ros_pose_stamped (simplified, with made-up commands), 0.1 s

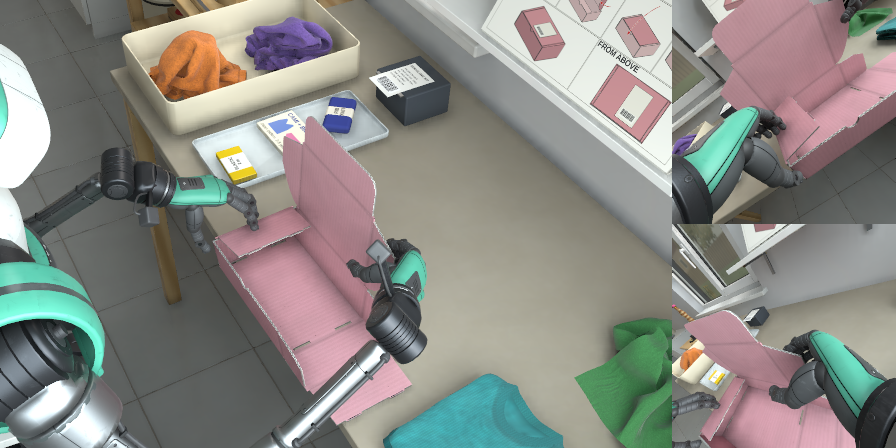R 562 -127 944, -11 88 -46, 99 11 -4, 44, tips 15 17 124, 21 76 126, 4 76 125, -12 77 122, -28 79 109. L 425 101 861, 26 -15 -96, -95 12 -27, 72, tips 15 -3 125, 21 -91 126, 4 -89 125, -12 -90 122, -28 -92 108. Base. Camera 80 -850 1871, 36 61 -70, 87 -50 1
right_pose: {position: {x: 0.5620, y: -0.1271, z: 0.9443}, orientation: {x: -0.577, y: -0.630, z: -0.335, w: 0.398}}
right_gripper: {position: 0.0438}
right_thumb: {thumb_x: 0.0153, thumb_y: 0.0172, thumb_z: 0.1242}
right_index: {index_x: 0.0212, index_y: 0.0759, index_z: 0.1256}
right_middle: {middle_x: 0.0043, middle_y: 0.0760, middle_z: 0.1249}
right_ring: {ring_x: -0.0124, ring_y: 0.0770, ring_z: 0.1216}
right_little: {little_x: -0.0275, little_y: 0.0787, little_z: 0.1092}
left_pose: {position: {x: 0.4253, y: 0.1011, z: 0.8609}, orientation: {x: -0.649, y: 0.746, z: -0.141, w: 0.049}}
left_gripper: {position: 0.0719}
left_thumb: {thumb_x: 0.0153, thumb_y: -0.0032, thumb_z: 0.1245}
left_index: {index_x: 0.0208, index_y: -0.0909, index_z: 0.1255}
left_middle: {middle_x: 0.0037, middle_y: -0.0895, middle_z: 0.1252}
left_ring: {ring_x: -0.0123, ring_y: -0.0901, ring_z: 0.1217}
left_little: {little_x: -0.0277, little_y: -0.0919, little_z: 0.1083}
base: {forward: 0.0000, left: 0.0000, turn_left: 0.000}

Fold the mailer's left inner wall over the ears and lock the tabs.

right_pose: {position: {x: 0.5619, y: -0.1285, z: 0.9440}, orientation: {x: -0.577, y: -0.629, z: -0.335, w: 0.398}}
right_gripper: {position: 0.0433}
right_thumb: {thumb_x: 0.0153, thumb_y: 0.0173, thumb_z: 0.1242}
right_index: {index_x: 0.0219, index_y: 0.0758, index_z: 0.1255}
right_middle: {middle_x: 0.0043, middle_y: 0.0762, middle_z: 0.1248}
right_ring: {ring_x: -0.0123, ring_y: 0.0771, ring_z: 0.1215}
right_little: {little_x: -0.0271, little_y: 0.0781, little_z: 0.1092}
left_pose: {position: {x: 0.4257, y: 0.0999, z: 0.8556}, orientation: {x: -0.649, y: 0.747, z: -0.135, w: 0.042}}
left_thumb: {thumb_x: 0.0154, thumb_y: -0.0033, thumb_z: 0.1245}
left_index: {index_x: 0.0209, index_y: -0.0891, index_z: 0.1255}
left_middle: {middle_x: 0.0037, middle_y: -0.0905, middle_z: 0.1252}
left_ring: {ring_x: -0.0123, ring_y: -0.0897, ring_z: 0.1216}
left_little: {little_x: -0.0277, little_y: -0.0913, little_z: 0.1085}
base: {forward: -0.0001, left: 0.0000, turn_left: 0.000}
